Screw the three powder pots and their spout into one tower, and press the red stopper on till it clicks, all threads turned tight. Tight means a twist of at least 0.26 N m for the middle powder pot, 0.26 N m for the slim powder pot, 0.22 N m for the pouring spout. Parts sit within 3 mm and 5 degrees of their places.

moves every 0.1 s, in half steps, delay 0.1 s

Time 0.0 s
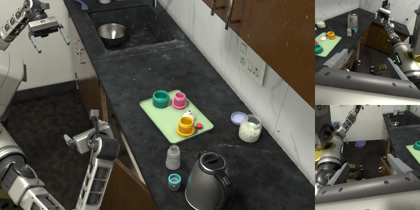C540 R439729486455544578584492553110e440762407 L397716590551544426418499443110e319743617

hold
R500496500e500496500 L500496500
R500484500e500484500 L500484500e500484500
R500470500e500470500 L500468500e500468500
R500456500e492448491 L500456498e502458500
R500446502e512456512 L500448500e504452499
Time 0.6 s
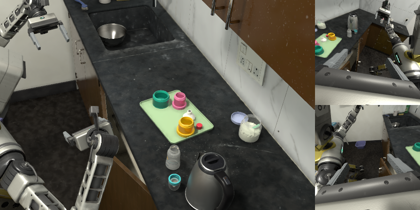C540 R439724486455544578584492553110e440759407 L396711590551544426418499443110e319740617

R500444500e523466524 L500446500e504450497
R502452502e515466515 L502454502e502454498
R500460500e503462504 L500460500e500460500
R500460500e500458498 L498460498e498460500
R500462502e495458495 L500462500e498462500
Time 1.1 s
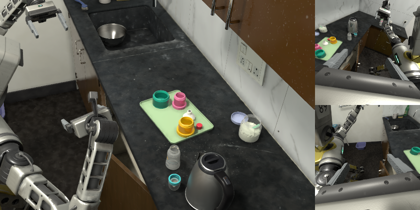C540 R439711486455544578584492553110e443748410 L397698590551544426418499443110e320727617

R500460500e497458496 L500462500e500462500
R500462500e500462500 L500462500e500462500
R500468500e492460491 L500468500e498466500
R500480500e487466486 L500478500e493474503
Re490480490
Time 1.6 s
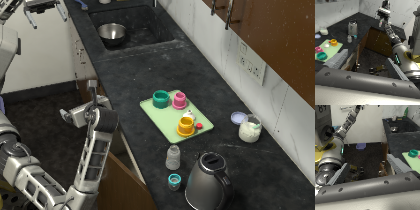C540 R439701486455544578584492553110e442737409 L397689590551544426418499443110e320717617

hold
hold
hold
hold
L500500500 B500500498
B501500492
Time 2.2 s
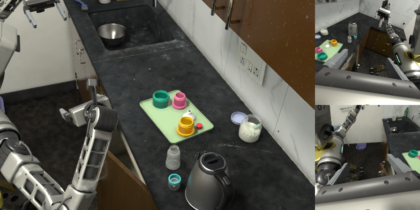C540 R439701486455544578584492553110e440735407 L396688590551544426418499443110e319715617

B503500481
B505500469
B507500458
L502500498 B508500449
R500500498 B509499441
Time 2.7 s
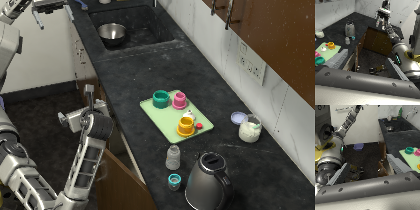C540 R439701479462544581589492545110e434735400 L406688586544544421413499451110e331715620

B510499434
B511499428
L502500500 B512499424
B513499422
R500500498 B512499421
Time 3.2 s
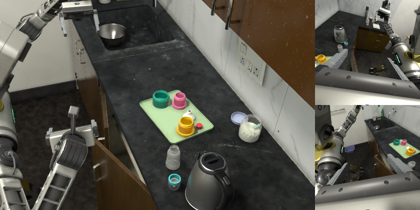C540 R437701458484544588597492522110e412735384 L432688570523544413403499474110e368715621

B512499422
B511500425
B511500430
B510499437
B509499444
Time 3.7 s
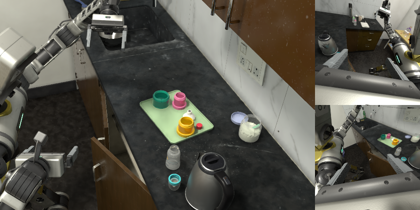C540 R428701436510544589599492493110e384735372 L455688544497544410400499503110e409715612

R500500500 B507500453
L498498502 B506500463
B504500474
B502500485
R502500502 L498500502
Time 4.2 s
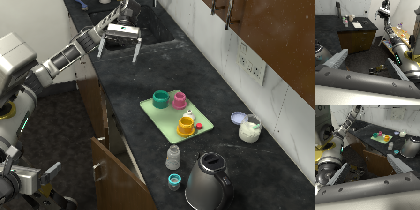C540 R420701425524544587597492477110e366735369 L465688527482544412402499519110e430715602

hold
hold
hold
hold
hold
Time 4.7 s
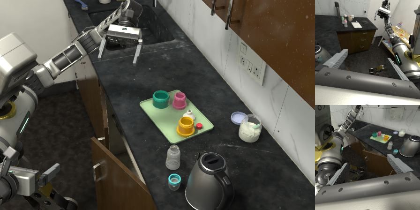C540 R420701424525544586597492476110e364734369 L465688527482544412402499520110e431715601

R508510513 L506514511507494505500
R522524529 L513530524514486512500
R540546551500502502500 L523556545526474520500
R554564571502504502500 L535582565537464526500
R563574586502504502500 L543600579541456525500
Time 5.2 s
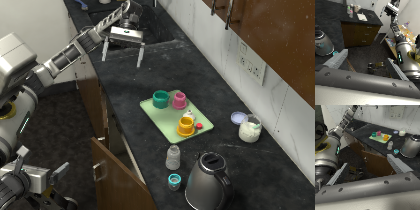C540 R426708433525544586597493475110e366736369 L468697534489554417401486505110e429716604

R568578591502504502500 L545608587543450521500
R570578593502504502500 L546610591541446515500
R570580593502504502500 L548608591539442511500
R570580593502504500500 L548608591534440508500
R570580593502504500492 L548606591531438504490e461518530
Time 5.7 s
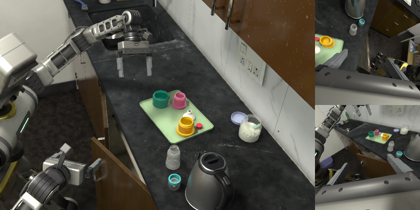C540 R445729457527543586596495472110e383748372 L481726557513581443416479450110e420721613

R570580593502504502500 L548604593528436499500
R570580593502504502500 L548602593524434496500
R572580592502504502500 L548604593519434490500
R572580592502506502500 L548600593515434485500
R570582593 L546598593512434479500
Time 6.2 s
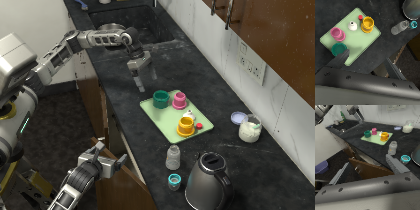C540 R463750482529541587595497470102e404761385 L494755583541589479461496408100e409728621

R570582593502504502500 L546596591510436476500
R572582592502504502500 L543590586505438473500
R572582590502506502500 L539580576499444472500
R569580587 L527556556496458476500
R564574580500504500500 L516534534497472484500
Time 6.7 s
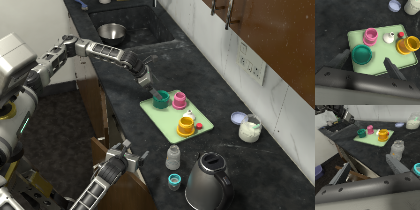C540 R482772507531539587594499467102e418772406 L505779605562578512515502401100e403735624

R548554558500504502500 L509516515499486492500
R529536537 L503504504499496496500
R515516515 L500498500
R505506505500502500500
R502502500
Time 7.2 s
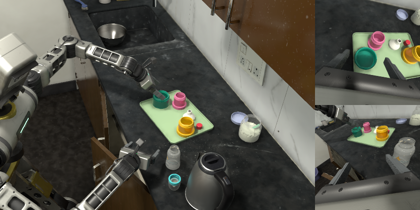C540 R491782519532539586594500465102e424776421 L506781608565574516524500403100e402736624

hold
L502502500
L504516501
L509532502
L513540504
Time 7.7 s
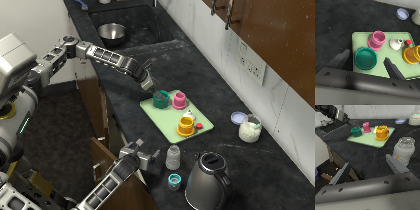C540 R491782519533539586593500464102e424776421 L507784608565574516524500403100e403736624

L515540503
L509536504
L504534501e510496498
L502526500e506496497
R500500500 L500514500
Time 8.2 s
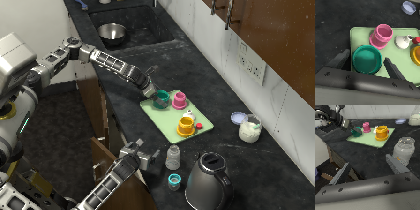C540 R491782519533539586593500464102e424776421 L509794609565574516524500403100e406737622

L498508500
L500502500
hold
L500500500500500500471
hold
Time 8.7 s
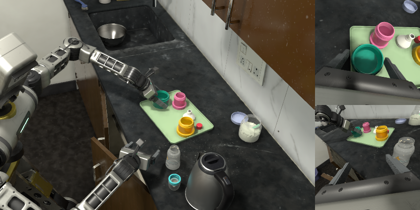C540 R491782519533539586593500464102e424776421 L509795609565574516524500403097e407737622

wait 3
L500500500500500500492
hold
hold
L498490478500504502500
L495480452501512504500
L492462414500520502500
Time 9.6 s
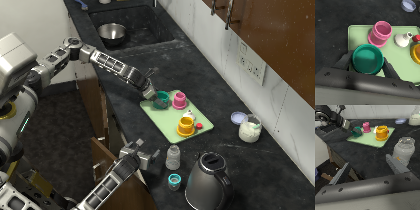C540 R491782519533539586593500464102e424776421 L509794606565575515522500402078e407737622

L486450383500524502500
L485452364498526502500
L484464363498528502500
L484488363498528500500e543494478
L484508361498528498500e551498470
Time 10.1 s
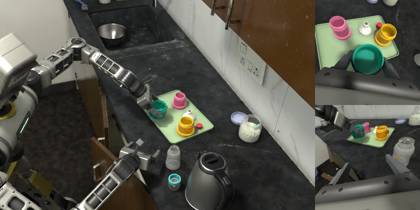C540 R491782519533539586593500464102e424776421 L505783573565576499499500400078e412736619

L484522363498528498500e554504463
L486528372498526498500e552512462
L488524403500522498500e542510466
L492514436502516498500e528504476
L494506471500508498500
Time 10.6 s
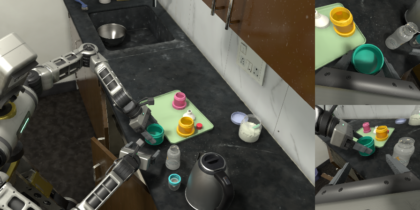C540 R491782519533539586593500464102e424776421 L502789542565575484476500403078e426737610

L499502492
hold
hold
L500510500
L500520500
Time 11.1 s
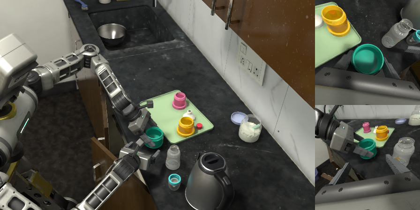C540 R491782519533539586593500464102e424776421 L501790539565574482474500403078e427737609

L500526500
L500524500
L500518500
L500512500
hold
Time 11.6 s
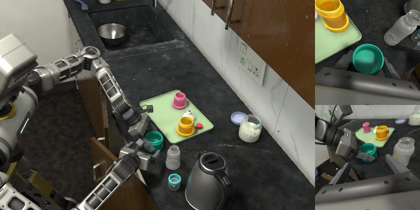C540 R491782519533539586593500464102e424777421 L502796539565574482474500403078e428740608

hold
hold
L500502500500500500519
hold
hold
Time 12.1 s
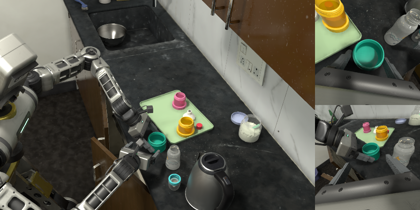C540 R491782519533539586593500464102e424777421 L501796539565574483474500403096e428740608

hold
L500496500
L500484502
R500502502 L505464505498498500500
R505510517 L524436518498494500500
R513520534 L547418534500490498492
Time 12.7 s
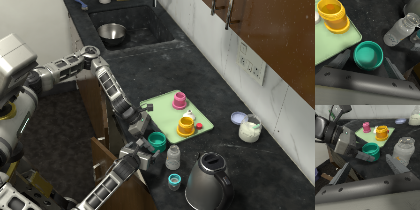C540 R491782519533539586593500464102e424777421 L502792540565574482475499403096e427739609

R518524543 L575428553500488498500e505470495
R519526545 L592452566501488496500e510478490
R519528547 L596482569501488496500e515492485
R517528548 L592504566501488496500
R517524546 L571512552501490496500
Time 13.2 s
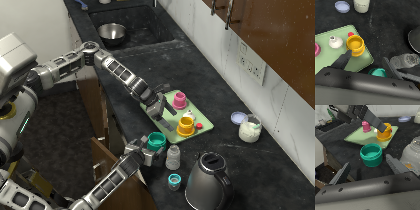C540 R495789530533539586594500465102e426777432 L522778554568573489485500401088e429733607

R516524540 L547510534499492496500
R513520534 L521506516500496498500
R512518530 L507502505
R508512523
R505506513
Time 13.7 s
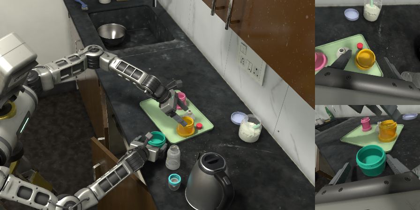C540 R499795540533539586594500465102e428776445 L533779562570571493490500400088e433735603

R503504506
R502502502500500500467
hold
hold
hold
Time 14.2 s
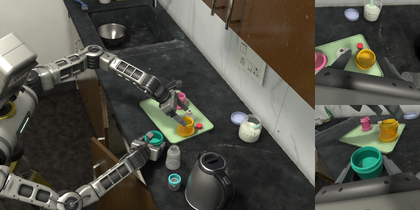C540 R500796542533539586594500465078e428776447 L533779562570571493490500400088e433735603

hold
hold
L504516499
L510530498
L516540499
L516538499
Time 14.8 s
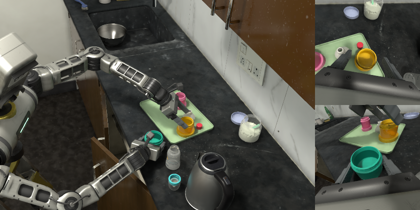C540 R500796542533539586593500465078e428776447 L534784562570571493490500400088e434736603

L510536498
L506532499
L502526500
L500516500
hold
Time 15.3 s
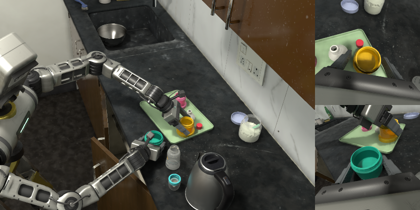C540 R500796542533539586593500465078e428776447 L536792562570571493490500400088e436740600

L500502500
L500500500500500500471
hold
hold
hold
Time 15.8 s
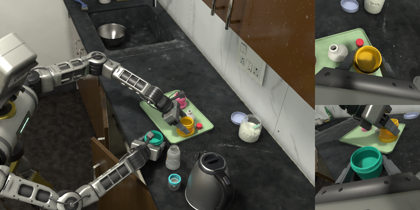C540 R500796542533539586593500465078e428776447 L536793562570571493490500400067e436741600

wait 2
L500484500
L498466500
L495438497502502500500
Re500500498 L486420490504506499500e492462512
L461424475502508500500e482464522
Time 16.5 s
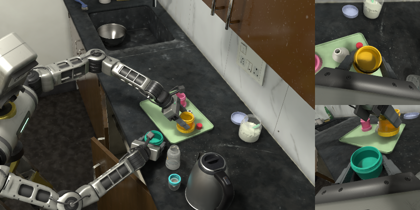C540 R500796542533539586593500465078e428776447 L535783561570571493489501401067e435738601

L434444462500508500500e473472529
L415470449500510500500
L403490441498512500500
L401500439496510501500
L406502442496510503500
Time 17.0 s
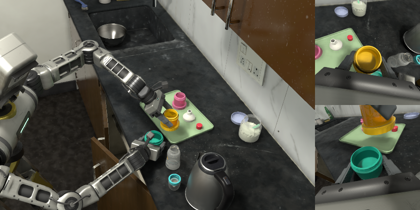C540 R500796542533539586594500465078e428776447 L515773549570571487480501402067e428732608

L428502454498508502500
L454500472500506500500
L479500486
L493502495
hold
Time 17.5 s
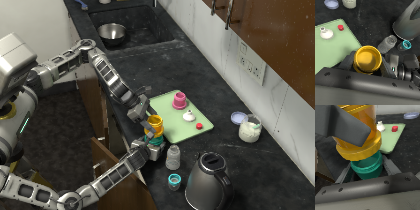C540 R500796542533539586593500465078e428776447 L501773541568571483475500403067e425732611

L500500498
L500500498
L500510498
L502520498
L502524498
L500524500
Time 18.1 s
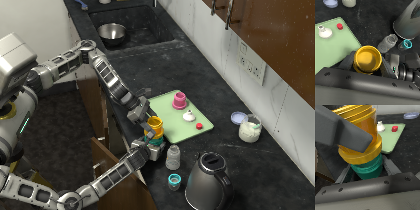C540 R500796542533539586593500465078e428776447 L502776540568571482475500403067e425733611

L500524500
L500522500e502504498
L500516500e500500500
L500510500e500498500
hold
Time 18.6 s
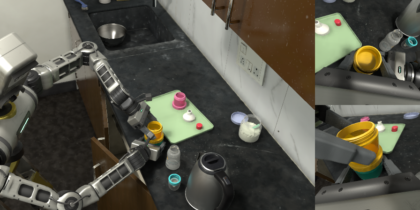C540 R500796542533539586593500464078e428776447 L502781540568571483475500403067e426735610

hold
hold
L500500498500500500514
hold
hold
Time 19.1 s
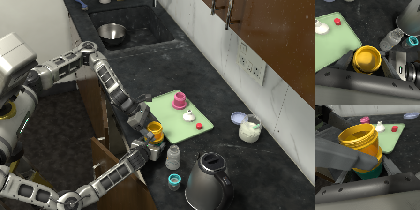C540 R500796542533539586593500465078e428776447 L502782540568571483475500403081e426735610

L500500502
L500502502501500506500
L498502502503500514500
L498502502507500529500
L496504503513500546500
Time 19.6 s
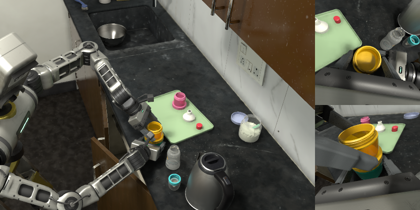C540 R500796542533539586594500465078e428776447 L501782540563576484475500403081e427734609

L494504501515500558500
L490502502516498562500
L490498502511480561500
L490496502506452556500
L492498501502428542500
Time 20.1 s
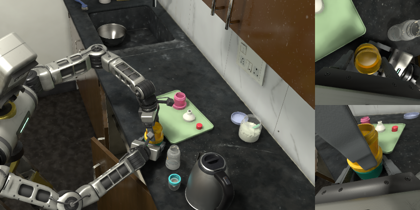C540 R500796542533539586593500465078e428776447 L500783541515599497486499401081e439729595

L496500501500410522500
L498500500500400508500e506492487
L500500502498398502500
L502500502500398500500
L500502500500398500500
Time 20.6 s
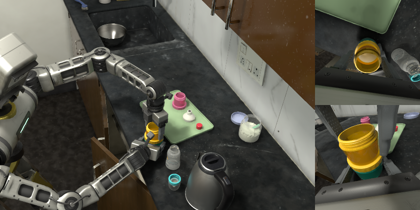C540 R500796542533539586593500465078e428776447 L499783541500600500566500425081e443727587

L500500498500412500500
L500498500500432500500
L500500500500458500481
L500500500500482500500
hold
